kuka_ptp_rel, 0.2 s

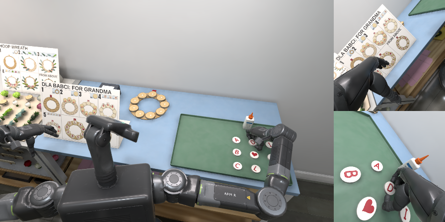R joints 107 112 -81 81 114 -73 -45, 336 -666 0, 0 0 -100, 97 22 0, 25, tips 16 19 106, 16 74 107, 6 43 74, -10 40 66, -21 39 59. L joints 104 96 -40 130 120 -84 6, 339 308 147, 3 -3 -100, -79 61 -4, 96, tips 15 12 123, 21 -106 124, 4 -106 125, -13 -107 122, -28 -104 102. Torso joints 107. Base. Camera -246 -168 880, 70 -7 -71, -11 -99 -1

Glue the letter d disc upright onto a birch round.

R: GRIP(19.0)
R: SET_thumb({thumb_x 1.0, thumb_y 2.8, thumb_z 0.3})
R: SET_index({index_x 1.3, index_y -4.2, index_z 0.0})
